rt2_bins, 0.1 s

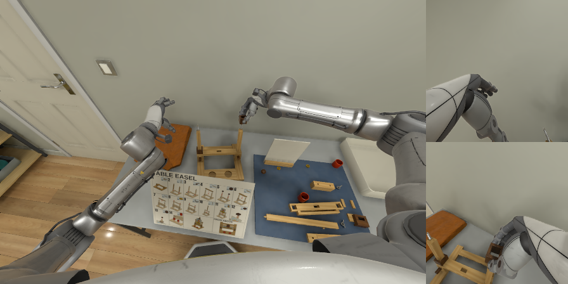R 671 -213 305, -14 43 -89, 98 -7 -18, 28, tips 15 26 134, 26 70 135, 7 71 135, -11 47 60. L 653 111 362, 59 -36 -72, -78 -6 -62, 104, tips 9 10 133, 25 -112 135, 6 -113 135, -11 -113 131. Base. Camera 132 -8 825, 62 -7 -79, -11 -99 0

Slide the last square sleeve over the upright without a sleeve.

0 128 128 128 128 128 128 222 128 128 128 128 128 128 128 128 128 128 128 128 128 128 128 128 128 128 0 128 128 128 128 128 128 128 128 128 128 128 128 128 128 128
